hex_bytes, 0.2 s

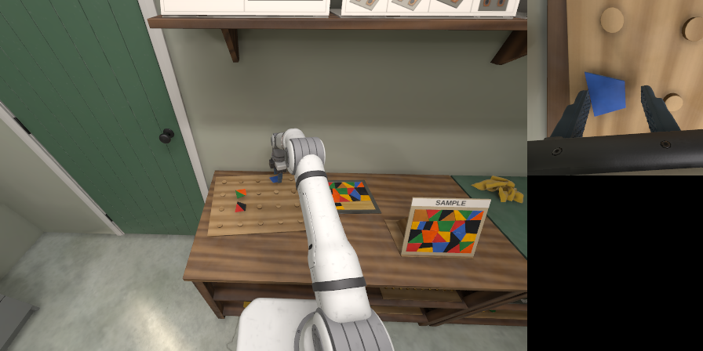R 74 741 755, 1 100 0, 25 -1 -97, 56. Base. Camera 1568, 0 70 72, 100 0 0

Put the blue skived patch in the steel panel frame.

7B17AD8208008008007E8800800800
